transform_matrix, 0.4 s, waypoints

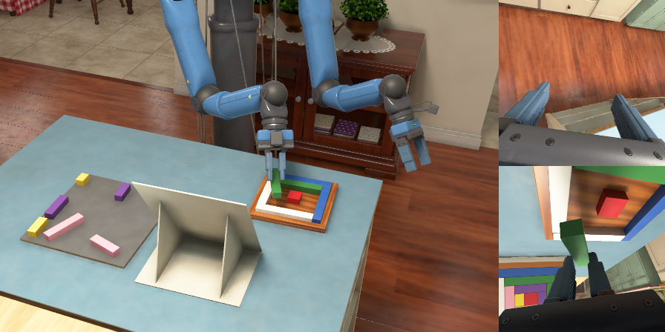R 593 -2 105, 64 -8 -77, 12 99 -1, 22. L 599 402 106, 60 22 -77, 62 -74 27, 94. Base. Camera 1862 -331 1031, -81 16 -56, 18 98 2
right matrix: -0.761 0.123 0.636 0.593 0.090 0.992 -0.085 -0.002 -0.642 -0.007 -0.767 0.105; gripper: 0.022
left matrix: 0.504 0.620 0.602 0.599 0.640 -0.736 0.222 0.402 0.580 0.273 -0.767 0.106; gripper: 0.094
base: 0.000 0.000 0.000

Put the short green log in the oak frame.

right matrix: -0.711 0.394 0.583 0.616 0.304 0.919 -0.251 0.080 -0.634 -0.001 -0.773 0.093; gripper: 0.017
left matrix: 0.504 0.619 0.602 0.599 0.640 -0.736 0.221 0.402 0.580 0.274 -0.767 0.106
